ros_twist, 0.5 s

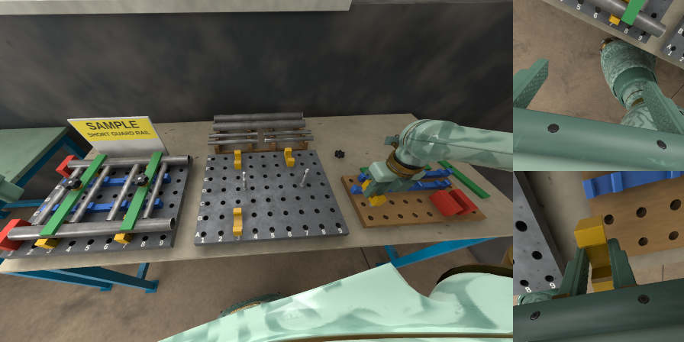R 315 -426 87, 2 0 -100, -19 -98 0, 24. L 347 332 327, 0 -1 -100, 0 -100 1, 110. Base. Head -15 51. Camera 141 -20 523, 61 -16 -77, -26 -97 0

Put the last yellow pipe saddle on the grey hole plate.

right_twist: {linear: {x: 0.010, y: 0.274, z: 0.007}, angular: {x: 0.01, y: -0.04, z: 0.01}}
right_gripper: {position: 0.000}
left_twist: {linear: {x: 0.000, y: 0.000, z: 0.000}, angular: {x: 0.00, y: 0.00, z: 0.00}}
left_gripper: {position: 0.110}
cmd_vel: {linear: {x: 0.000, y: 0.000}, angular: {z: 0.000}}
head: {pan: 0.00, tilt: 0.00}
